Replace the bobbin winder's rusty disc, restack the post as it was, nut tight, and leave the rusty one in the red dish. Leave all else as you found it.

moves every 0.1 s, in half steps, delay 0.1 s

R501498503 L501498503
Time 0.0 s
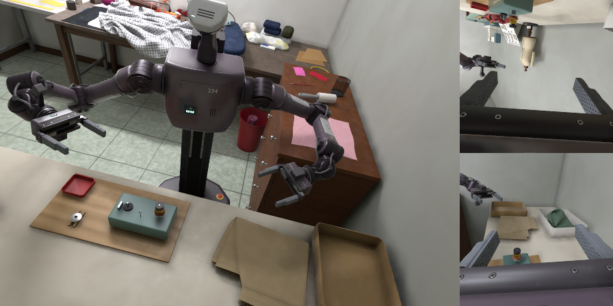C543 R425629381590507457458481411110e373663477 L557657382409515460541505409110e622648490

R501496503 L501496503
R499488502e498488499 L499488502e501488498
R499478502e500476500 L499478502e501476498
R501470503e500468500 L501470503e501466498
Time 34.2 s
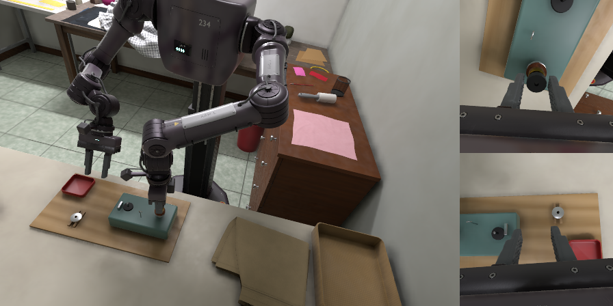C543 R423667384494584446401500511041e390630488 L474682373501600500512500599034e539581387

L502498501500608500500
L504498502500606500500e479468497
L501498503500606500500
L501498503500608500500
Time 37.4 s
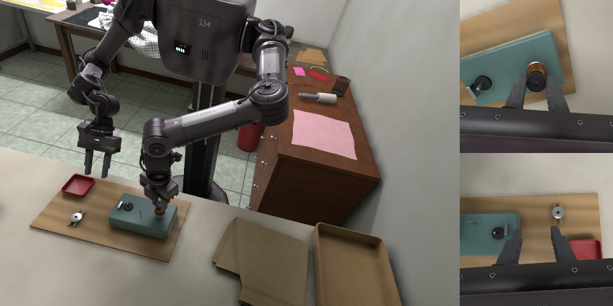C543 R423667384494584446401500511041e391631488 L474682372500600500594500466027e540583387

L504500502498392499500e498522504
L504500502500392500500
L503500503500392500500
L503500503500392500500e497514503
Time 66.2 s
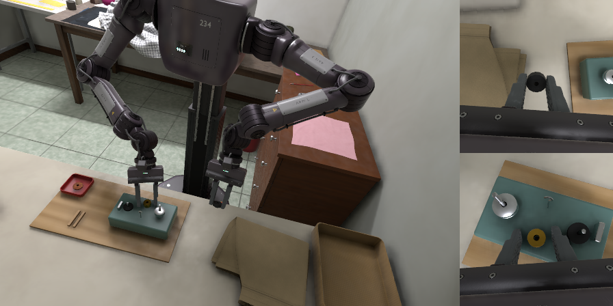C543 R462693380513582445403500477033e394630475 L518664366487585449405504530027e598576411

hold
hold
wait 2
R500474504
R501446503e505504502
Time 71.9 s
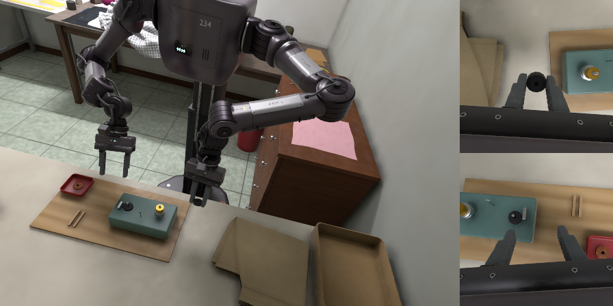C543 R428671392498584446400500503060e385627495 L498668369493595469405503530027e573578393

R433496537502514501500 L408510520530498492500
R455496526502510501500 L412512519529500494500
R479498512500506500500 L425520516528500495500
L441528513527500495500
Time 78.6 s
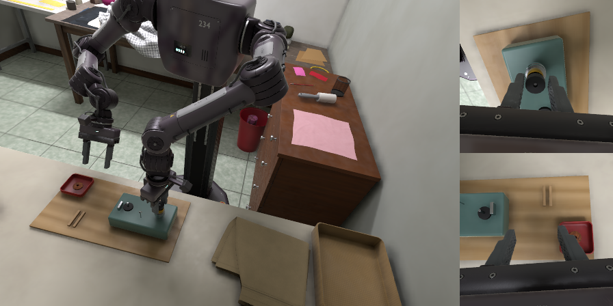C543 R417670397494584446401500511060e381623501 L474682372500600500477500403034e533570387

L502500501498392499500
L502498501498392499500
L501498503500392500500
L504500502500392500500
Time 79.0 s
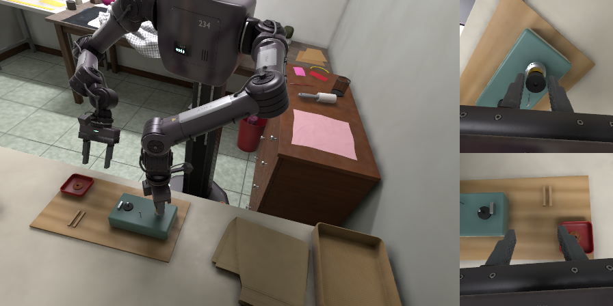C543 R417670397494584447401500511060e381623501 L474682372500600500556500417034e537577387

L504500502500392500500
L502498501499392502500
L502498501498392499500
L503500503500392500500e500522504
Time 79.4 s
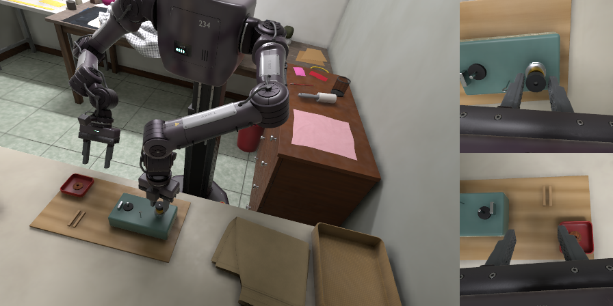C543 R417670397494584446401500511060e381623501 L474682372500600500597500476034e540583387

L501500503500392500500
L502500501500392500500
L503500503500392500500
L504498502498392499500e497506501
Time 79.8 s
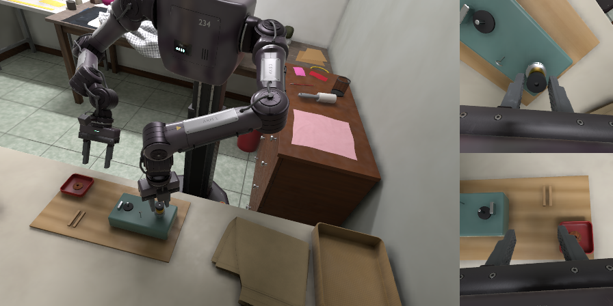C543 R417670397494584447401500511060e381622502 L474682372500600500576500565034e541589389

L502498501498394499500e494496499
L499498502499394502500e494500499
L503500503500392500500e497502501
L504498502500392500500e496500500
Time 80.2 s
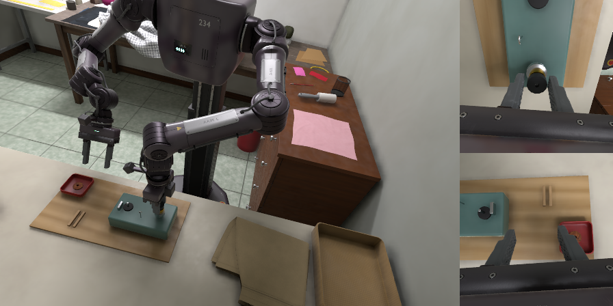C543 R417670397494584446401500511060e381622502 L474682372500600500504500600034e541589389

L502498501500392500500e496496500
L502498501500392500500e496500500
L501498503500390500500e496500500
L503500503500392500500e497504501
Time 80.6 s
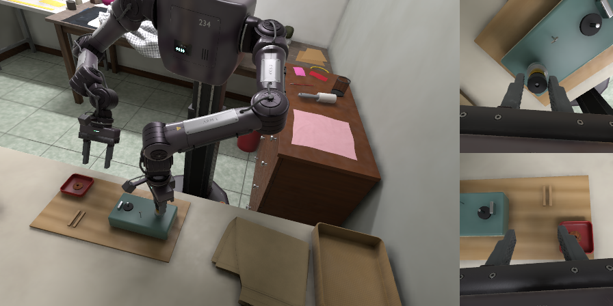C543 R417670397494584447401500511060e381622502 L474682372501600500428500570034e541589389

L502498501499400502485
L504498502499438502500
L504498502500480500500
hold
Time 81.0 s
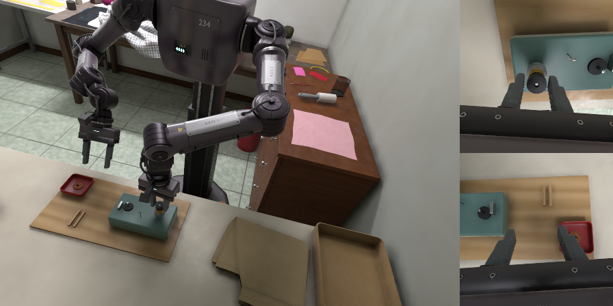C543 R417670397494584446401500511060e381622502 L474682372500600500404500529027e542591389

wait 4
L504500502
hold
hold
L505500502500546500500e491488496
L505500502500594500500
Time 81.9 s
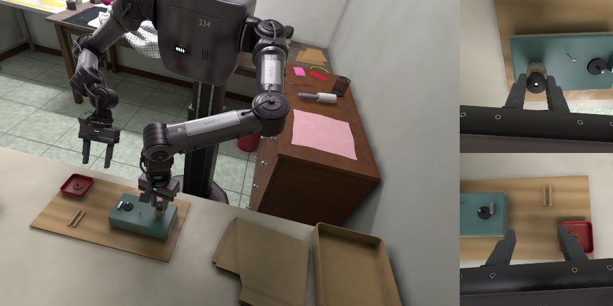C543 R417670397494584447401500511060e381622502 L474682372500600500409500542027e542590389

L505500502500608500500
L505500502500608500500e487472494
L505500502500610500500
L505500502500610500500
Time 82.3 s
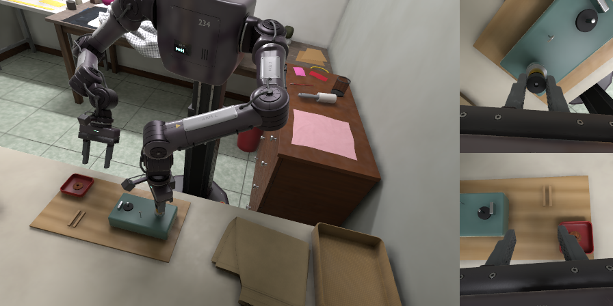C543 R417670397494584446401500511060e381622502 L474682372500600500470500595027e540584388

L505500502500610500500
L505500502500608500500e482470496
L506500501500610500500
L506500501500610500500
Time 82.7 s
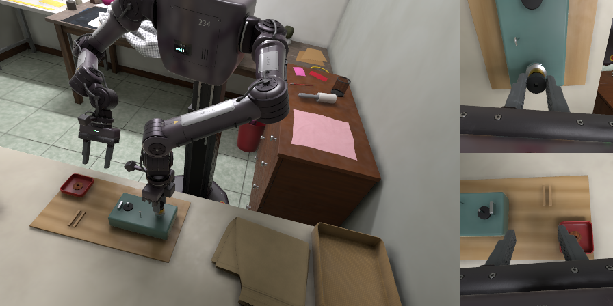C543 R417670397494584447401500511060e381622502 L474682372500600500551500586027e538578387

L504500500498610499500
L504500500498610499500e476468500
L504500500500608500500
L504500500500608500500
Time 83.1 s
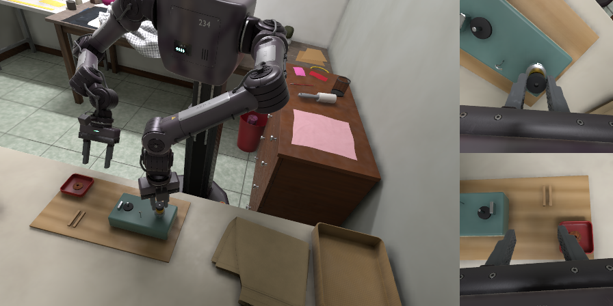C543 R417670397494584446401500511060e381623502 L474682372500600500598500520027e534571387

L504500500500608500500
L504500500500608500500e484480502
L504500500500608500500e490496502
L504500500500610500500e496500500
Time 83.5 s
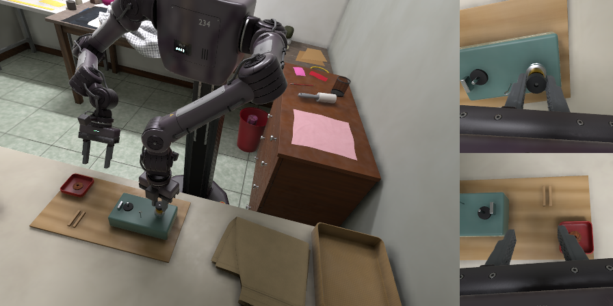C543 R417670397494584446401500511060e381623501 L474682372501600500581500441027e531567387

L504500500499610502500e497502501
L504500502500608500500e498502499
L504500502500608500500e498502499
L504500502500608500500e496500500
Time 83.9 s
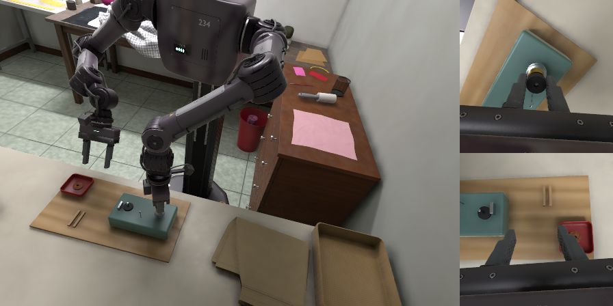C543 R417670397494584446401500511060e381622502 L474682372500600500510500400027e531566387

L504500502500608500500e496500500
L504500502500608500500e497508501
L504500502500608500500
L504500502500602500510
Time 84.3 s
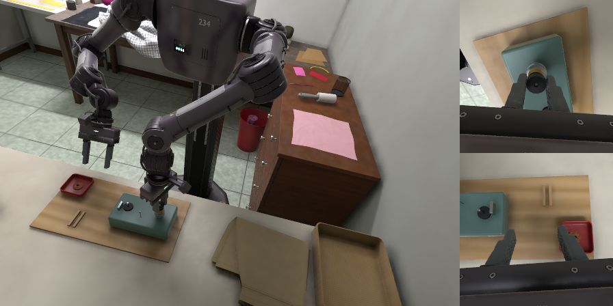C543 R417670397494584447401500511060e381622502 L474682372500600500433500426027e531565387

L504500502500562500507
L504500502500512500500
L504500502500456500500
L502500501500412500500
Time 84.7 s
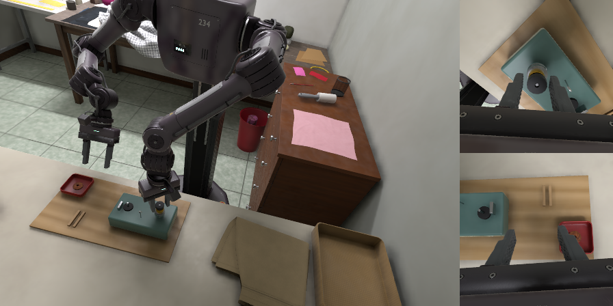C543 R417670397494584446401500511060e381622502 L474683372500600500425500434034e530565387

L502500501500394500500
L501498503500392500500
L501498503500392500500
L502498501500392500500
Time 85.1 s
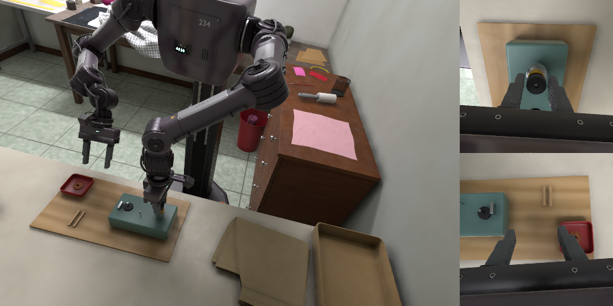C543 R417670397494584446401500511060e381622502 L474683372500600500487500401034e533570387

L504498502500392500500
L503500503498392499500
L502500501498392499500
L502498501499392502500
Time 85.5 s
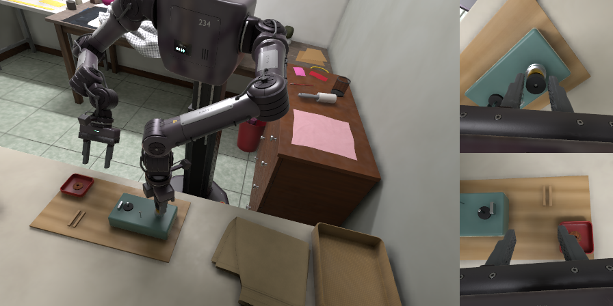C543 R417670397494584446401500511060e381622502 L474683372500600500572500431034e538579387

L502498501500392500500
L504500502500392500500
L501500503500392500500e505522504
L501498503500392500500
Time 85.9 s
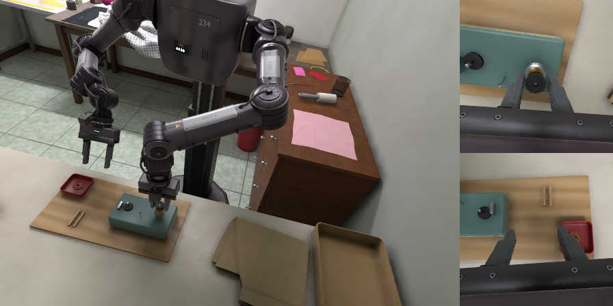C543 R417670397494584447401500511060e381622502 L474683372500600500600500507034e540585388

L501498503500392500500
L504500502498392499500e502520505
L504498502498392499500e497504501
L501498503500392500500e497502501
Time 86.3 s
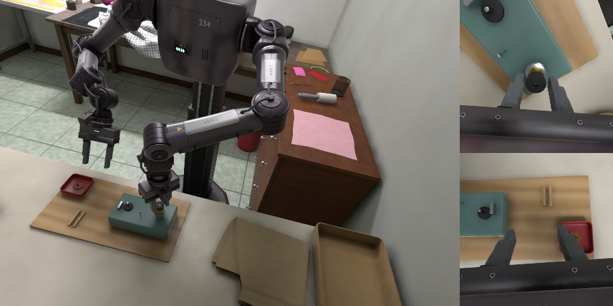C543 R417670397494584447401500511060e381623502 L474683372500600500562500579034e541589389

L502498501500392500500e496500500
L502500501500392500500e497502501
L502498501500392500500e496500500
L503498503500392500500e494496499
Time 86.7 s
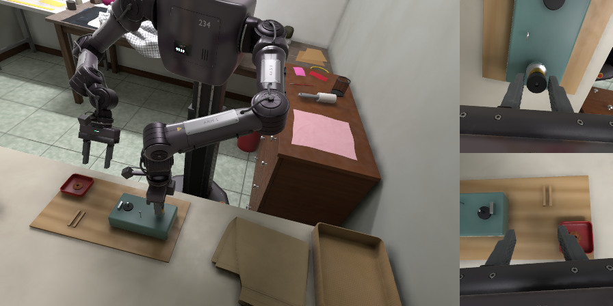C543 R417670397494584446401500511060e381623502 L474683372500600500483500598034e541589389

L501498503500392500500e497498501
L501498503499392502500e500500500
L504500502500392500500e497504501
L504498502500400500485
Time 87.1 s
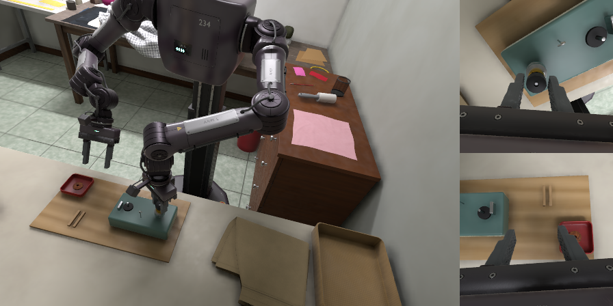C543 R417670397494584447401500511060e381622502 L474683372500600500422500562034e541589389

L502498501500440500500
hold
L504500502500498500500
hold
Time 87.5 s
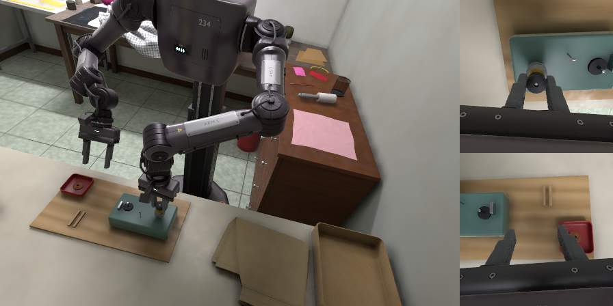C543 R417670397494584446401500511060e381622502 L474683372500600500404500529027e542591389

L504500502
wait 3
L504500502500546500500
L504500502500592500500e492476494
L504500502500608500500
L504500502500608500500
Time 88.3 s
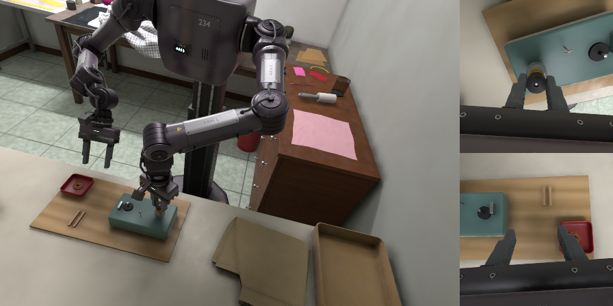C543 R417670397494584447401500511060e381622502 L474683372500600500427500568027e541587388

L504500502500608500500
L504500502500608500500e485470495
L504500502500608500500
L504500502500608500500
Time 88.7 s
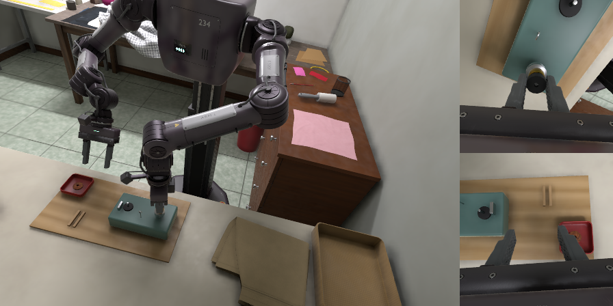C543 R417670397494584446401500511060e381622502 L474683372500600500501500600027e538581387

L504500502500608500500
L504500502500608500500e483468499
L504500502500608500500
L504500502500610500500
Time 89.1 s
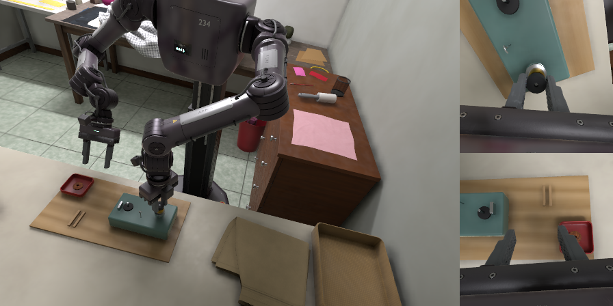C543 R417670397494584447401500511060e381622502 L474683372500600500575500566027e536574387

L504500502500608500500
L504500502500608500500e477470503
L504500502500608500500
L504500502500608500500e486488502
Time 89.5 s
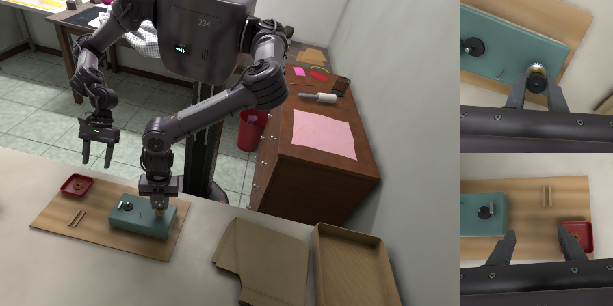C543 R417670397494584446401500511060e381623502 L474683372500600500599500489027e532568387

L504500502500608500500e490498502
L504500502500608500500e493500501
L504500502500608500500e493500501
L504500502500608500500e496502500
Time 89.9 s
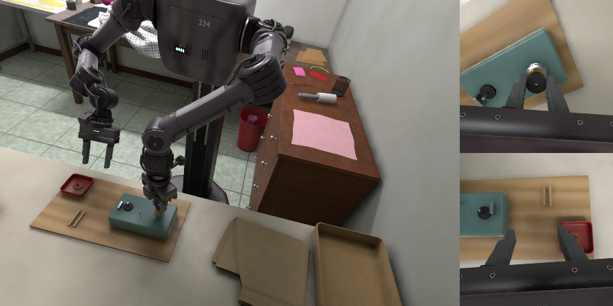C543 R417670397494584446401500511060e381623502 L474683372500600500559500419027e531567387

L504500502500610500500e498502499
L504500502500608500500e496502500
L504500502500608500500e496500500
L504500502500608500500e498504499
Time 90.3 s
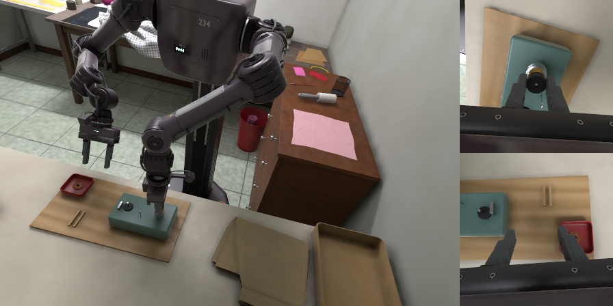C543 R417670397494584446401500511060e381622502 L474683372500600500479500402027e531566387

L504500502500608500500
L504500502500600500510
L504500502500562500507
L504500502500512500500
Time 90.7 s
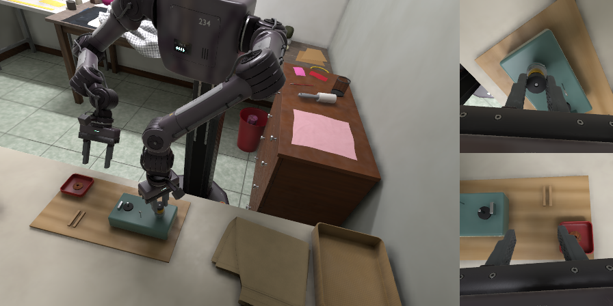C543 R417670397494584446401500511060e381622502 L474683372500600500417500444027e528563388

L504500502500456500500
L504500502500412500500
L502498501500394500500
L502498501500392500500
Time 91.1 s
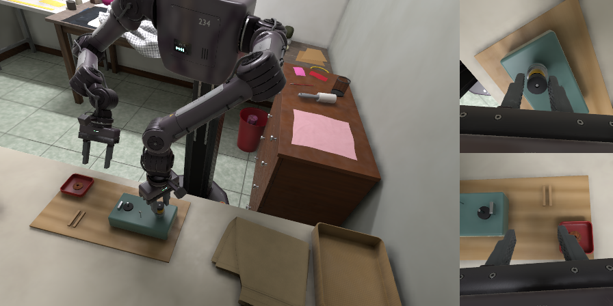C543 R417670397494584447401500511060e381622502 L474683372500600500448500415034e532568387

L501500503498392499500
L501500503498392499500
L502498501500392500500
L502498501499392502500
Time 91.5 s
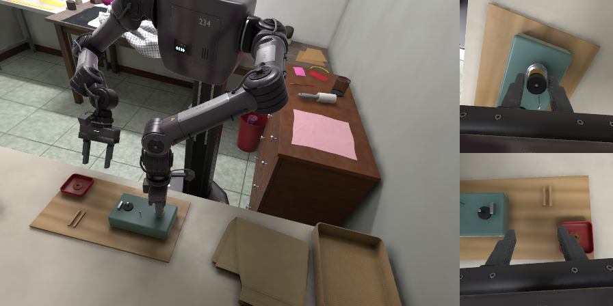C543 R417670397494584446401500511060e381622502 L474683372501600500528500404034e536576387

L504498502499392502500
L504498502500392500500
L502500501500392500500
L501500503500392500500
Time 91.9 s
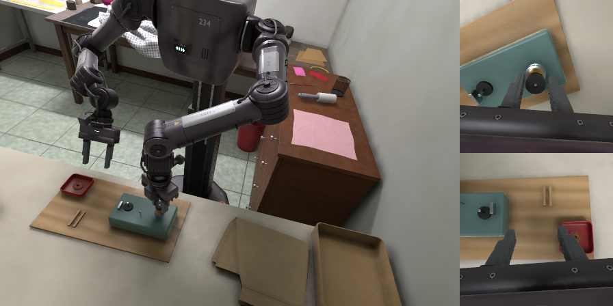C543 R417670397494584446401500511060e381622502 L474683372500600500590500457034e539583387

L501498503500394500500
L502498501500392500500e503522503
L504500502500392500500
L502498501500392500500e498518504
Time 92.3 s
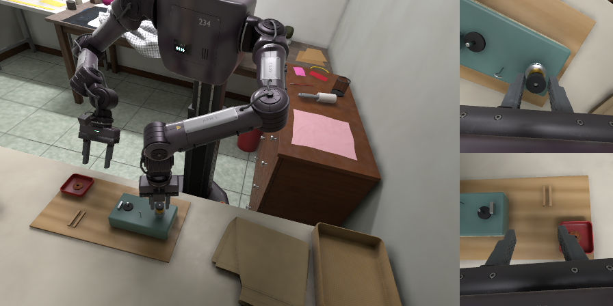C543 R417670397494584447401500511060e381623502 L474683372500600500593500538034e541588388

L502498501500392500500e493506501
L501500503500392500500e493506501
L501498503500392500500e496500500
L503498503500392500500e496500500
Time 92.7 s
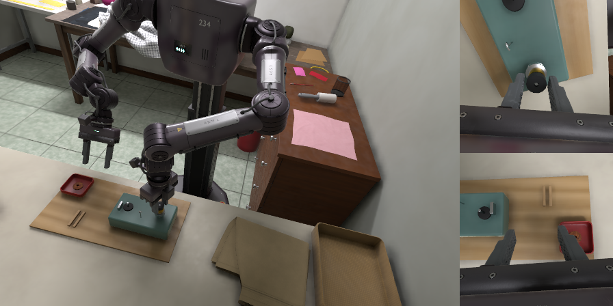C543 R417670397494584446401500511060e381623502 L474683372500600500534500594034e541589389

L504498502500392500500e496500500
L504500502500392500500e494498499
L502498501500392500500e496502500
L501498503500392500500e496502500
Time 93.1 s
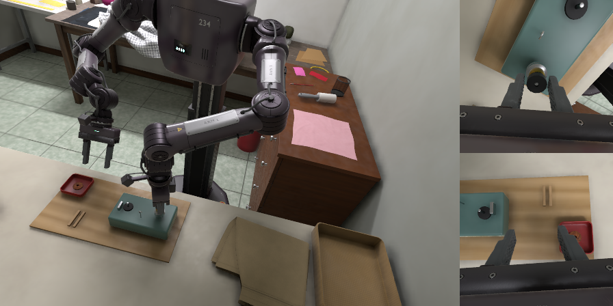C543 R417670397494584447401500511060e381622502 L474683372500600500453500588034e541589389

L504498502500392500500e496502500
L502498501500400500485
L502500501500440500500
hold
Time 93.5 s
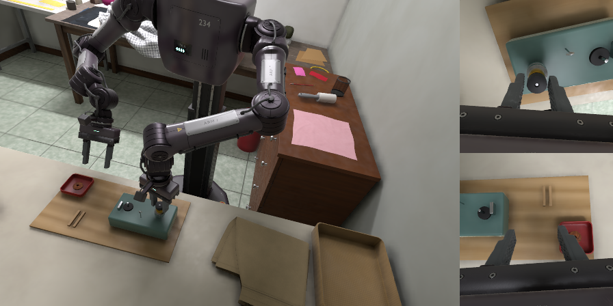C543 R417670397494584446401500511060e381622502 L474683372500600500405500532034e541591389

hold
hold
L504498502
hold
